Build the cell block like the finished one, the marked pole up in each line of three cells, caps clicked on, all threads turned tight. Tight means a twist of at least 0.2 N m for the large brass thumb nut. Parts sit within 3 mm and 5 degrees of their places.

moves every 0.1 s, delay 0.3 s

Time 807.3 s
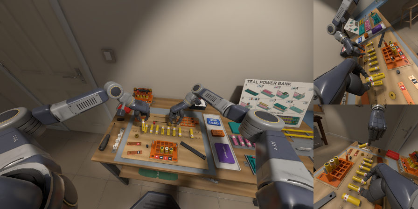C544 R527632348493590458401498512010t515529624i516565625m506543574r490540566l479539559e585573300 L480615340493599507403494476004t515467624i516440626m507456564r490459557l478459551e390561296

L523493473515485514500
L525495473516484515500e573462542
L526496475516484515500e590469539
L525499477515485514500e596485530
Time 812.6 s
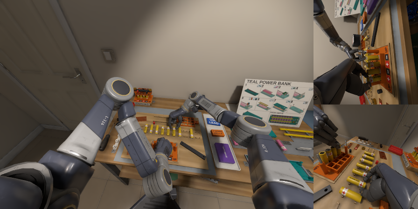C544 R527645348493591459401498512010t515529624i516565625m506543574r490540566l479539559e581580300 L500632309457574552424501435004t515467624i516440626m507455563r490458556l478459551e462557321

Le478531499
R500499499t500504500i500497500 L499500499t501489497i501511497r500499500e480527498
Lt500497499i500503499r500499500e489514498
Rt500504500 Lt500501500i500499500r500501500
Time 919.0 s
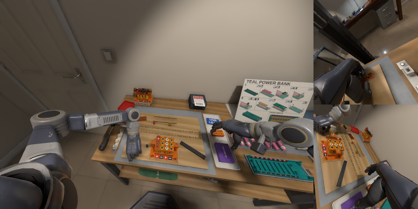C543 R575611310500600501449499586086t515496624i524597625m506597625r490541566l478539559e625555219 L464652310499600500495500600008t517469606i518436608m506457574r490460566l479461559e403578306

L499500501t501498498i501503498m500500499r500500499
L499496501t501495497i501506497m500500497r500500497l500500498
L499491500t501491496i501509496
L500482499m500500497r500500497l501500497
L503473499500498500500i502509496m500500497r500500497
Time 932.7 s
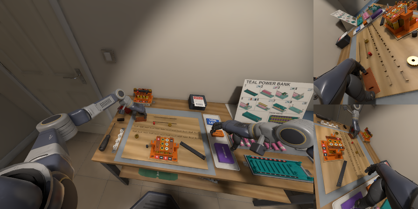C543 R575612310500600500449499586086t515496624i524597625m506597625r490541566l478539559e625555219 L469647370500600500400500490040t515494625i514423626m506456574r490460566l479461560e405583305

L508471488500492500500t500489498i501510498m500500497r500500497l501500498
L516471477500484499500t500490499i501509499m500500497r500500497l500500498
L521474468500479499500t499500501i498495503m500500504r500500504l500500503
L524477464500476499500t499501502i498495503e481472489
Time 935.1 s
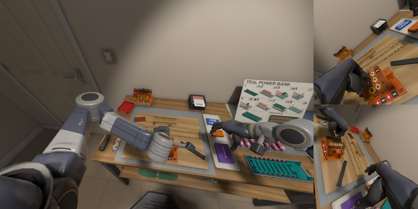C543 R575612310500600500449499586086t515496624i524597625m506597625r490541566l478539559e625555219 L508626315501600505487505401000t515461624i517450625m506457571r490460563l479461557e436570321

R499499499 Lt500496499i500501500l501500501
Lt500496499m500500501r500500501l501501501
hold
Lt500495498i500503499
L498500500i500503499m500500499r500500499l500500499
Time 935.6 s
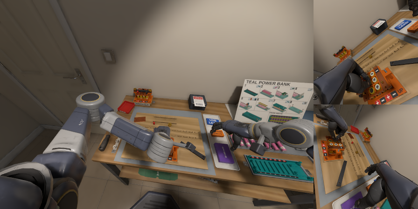C543 R575612310500600500449499586086t515496624i524597625m506597625r490541566l478539559e625555219 L508626315500600505487505401000t515462624i517450625m506457569r490459562l479460556e435570321

L496499503500503500500t500503500i499495501m500500501r500499500l500499500
L493497507500506500500t500519501i499478503m500500503r500500502l500500502
L487494515500511500500t500529500i498468501m500500504r500500504l501501503
L481491522499516500500t500526500i499469500m500500503r500501503
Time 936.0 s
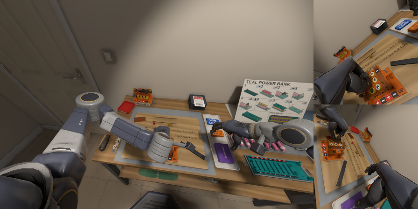C543 R575612310500600500449499586086t515496624i524597625m506597625r490541566l478539559e625555219 L508626315500600505485505401000t514462624i517450625m506457570r490459562l479460556e434569321

L476491528499520500500i499481497r500500502l500500502e440478477
L473492533499524500500i500492498l500500501e439476470
Re500499502 L473494534499525500500e449478467
L475496532499523500500
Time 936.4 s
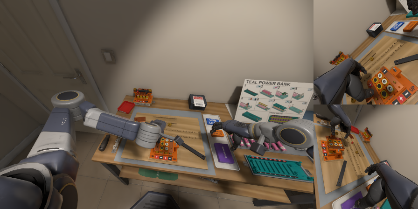C543 R575612310500600500449499586086t515496624i524597625m506597625r490541566l478539559e625555219 L501623325501600504463504407040t514491625i515416627m506457574r490460566l479461559e413562315

L478499528499520500500t501499500i500501500
L482501524500517500500
L483504522500516500500
L482506522500517500500
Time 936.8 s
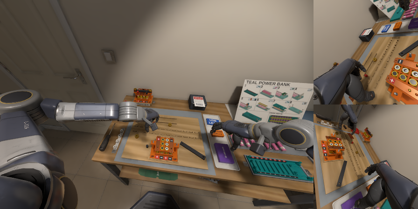C543 R575612310500600500449499586086t515496624i524597625m506597625r490541566l478539559e625555219 L490622339501600501433501425042t515492625i515414626m506457574r490460566l479461560e397554303

L481509525501518500500
L480512527501520500500e496539497
L477516529500522501500e502548500
L476519530500523501500
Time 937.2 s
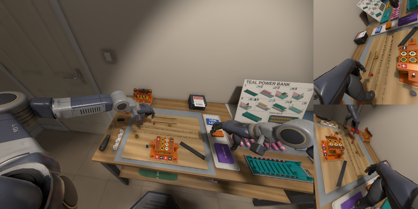C543 R575612310500600501449499586086t515496624i524597625m506597625r490541566l478539559e625555219 L482625350501600501417501445041t515492625i515415626m506457574r490460566l479461560e393556299

L478520528500522501500
L481518525500519501500
L486513518501514501500
L490509511501509500500
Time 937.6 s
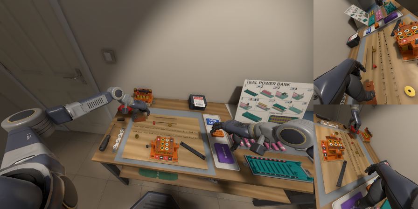C544 R575612310500600500449499586086t515496624i524597625m506597625r490541566l478539559e625555219 L472633364501600500403501475041t515492625i515415626m506457574r490460566l479461560e397574301

L494504506501505500500
hold
hold
L499500499
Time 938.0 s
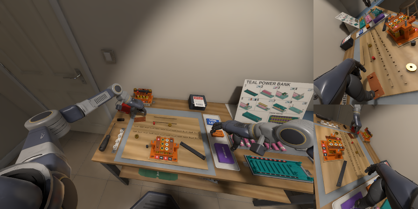C544 R575612310500600500449499586086t515496624i524597625m506597625r490541566l478539559e625555218 L468637370501600500400501490041t515492625i515415626m506457574r490460566l479461560e402578305

L499504500
L499509500
L498515500500501501500
L498518500e506506503
L499516500e505505503
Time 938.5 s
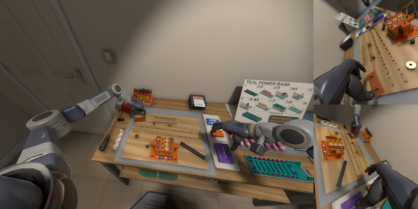C543 R575612310500600500449499586086t515496624i524597625m506597625r490541566l478539559e625555219 L467639370500600501400500490041t515492625i515415626m506457574r490460566l479461560e403579305

L499512500
L499508499
L500505499500501500500
L500503499
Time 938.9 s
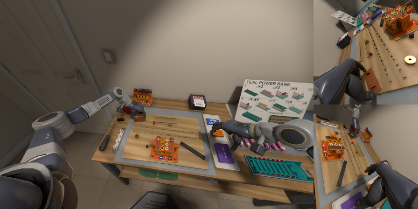C544 R575612310500600501449499586086t515496624i524597625m506597625r490541566l478539559e625555218 L467646371499600500400499491041t515492625i515415626m506457574r490460566l479461560e404581305

hold
Li500499500
hold
L499502499t499497500i500504500
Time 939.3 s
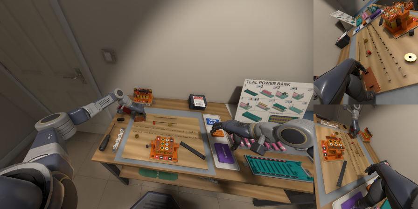C543 R575612310500600501449499586086t515496624i524597625m506597625r490541566l478539559e625555219 L467647371500600500400500492041t515492625i515416625m506457574r490460566l479461560e405582306

Lt500496500i500505500
Lt500496500
L499501499t500496500i500505500
Li500505500
Lt500496500i500505500
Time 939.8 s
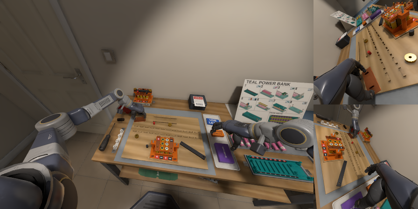C543 R575612310500600501449499586086t515496624i524597625m506597625r490541566l478539559e625555219 L467647371500600500400500492038t515490625i515418625m506457574r490460566l479461560e405582306

L498500499i500505500
Lt500496500i500505500
Lt500496500i500501500
Lt500496500
L499499499i501505500
L499496499t501490498i502514498m500500498r500500498l500500498
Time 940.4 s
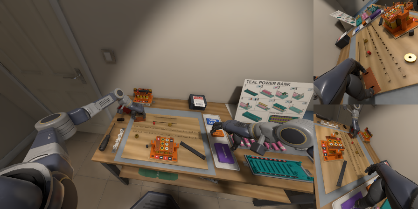C543 R575612310500600500449499586086t515496624i524597625m506597625r490541566l478539559e625555219 L467647371500600500400500492031t515484625i514421626m506457574r490460566l479461560e405582306

L500490499t501483496i502521496m500500497r500500497l501500497
L501480498500499500500t502481496i502520496m500500497r500500497
L503472495501497500500t502479496i502521496m500500497r500500497l501499497e492485499
L511470484501489500500m500500497r500500497e483482492
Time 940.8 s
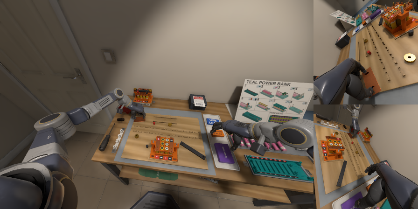C544 R575612310500600500449499586086t515496624i524597625m506597625r490541566l478539559e625555218 L467646370499600500400499492028t515483624i515423625m506457572r490460564l479461558e404581305

L519472473500481499500m500500497r500500497l500500498e477480486
L523476466500477499500m500500497r500500497l500500498e479476486
L525478464500476499500e485466491
L526481465500477498500m500500497r500499497l500499498e493462497
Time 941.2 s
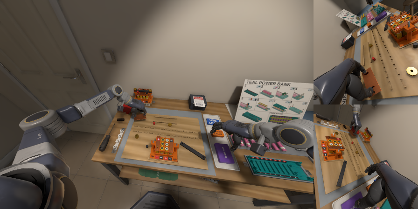C544 R575612310500600500449499586086t515496624i524597625m506597625r490541566l478539559e625555218 L472634364499600501403500476028t515483624i515424625m506457568r490460561l479460555e397573301

L524485466499478498500e498475500
L521487470499480499500e502490503
L517490476500483499500m500499498r500499499l500499499e505496505
L516493478500485499500e507496508
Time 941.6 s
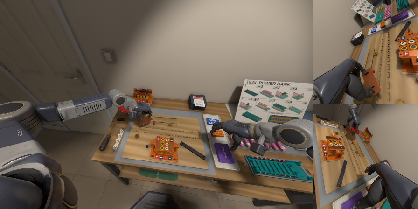C543 R575612310500600500449499586086t515496624i524597625m506597625r490541566l478539559e625555219 L482626349500600501417501444028t515483624i515424625m506457565r490459557l479459552e392559299

L517494476500484499500
L521493471500480500500m500499499r499499499
L527495463500474500500
L530496460501471499500
